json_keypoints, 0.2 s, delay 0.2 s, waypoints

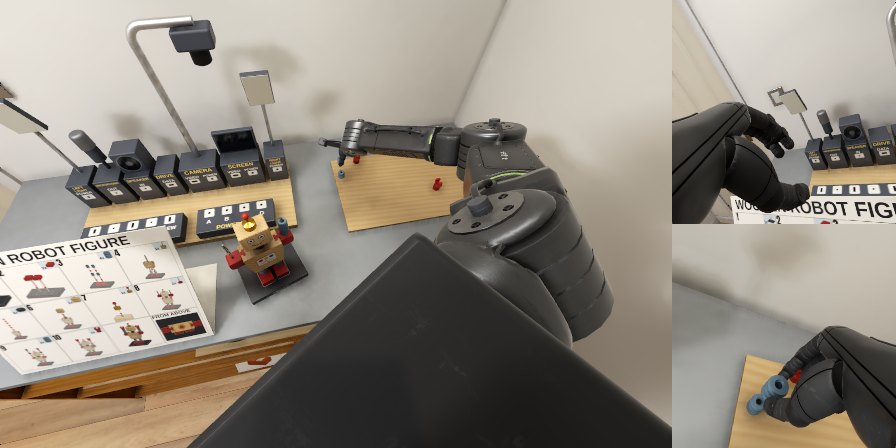R 545 -488 929, 17 12 -98, 60 -80 1, 8, tips 12 25 105, 13 55 105, 6 37 57, -8 34 51, -18 34 46. L 581 200 1214, 38 -34 -86, -92 0 -40, 35, tips 13 -15 104, 20 -63 105, 5 -63 106, -8 -33 55, -18 -33 50. Base. Head -43 57. Camera 105 -48 1530, 39 -37 -84, -68 -73 0
{"right": {"points": [525.2, -502.0, 1046.0, 537.0, -476.3, 928.6, 553.9, -498.7, 928.7], "thumb": [12.5, 24.9, 104.6], "index": [12.8, 54.6, 105.4], "middle": [5.7, 36.7, 56.9], "ring": [-8.4, 34.1, 51.1], "little": [-18.2, 33.9, 45.6]}, "left": {"points": [535.8, 240.8, 1317.1, 555.7, 199.8, 1202.7, 606.4, 199.8, 1224.9], "thumb": [12.6, -14.9, 104.2], "index": [20.4, -62.8, 105.1], "middle": [5.4, -62.8, 105.5], "ring": [-8.4, -33.3, 54.8], "little": [-18.0, -32.7, 49.8]}, "base": [0.0, 0.0, 0.000], "head": [-0.753, 1.000]}

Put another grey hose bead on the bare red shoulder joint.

{"right": {"points": [539.5, -454.1, 1069.9, 545.2, -427.6, 952.5, 562.0, -438.5, 952.6], "thumb": [12.7, 29.6, 103.5], "index": [13.5, 49.3, 104.2], "middle": [5.6, 36.7, 57.5], "ring": [-8.4, 34.2, 51.0], "little": [-18.0, 33.9, 45.5]}, "left": {"points": [535.7, 241.8, 1317.0, 555.1, 200.8, 1202.4, 606.8, 200.8, 1225.0], "thumb": [12.8, -14.5, 104.2], "index": [20.4, -62.7, 105.0], "middle": [5.4, -62.7, 105.5], "ring": [-8.5, -33.4, 54.0], "little": [-17.4, -32.6, 48.8]}, "head": [-0.749, 0.998]}
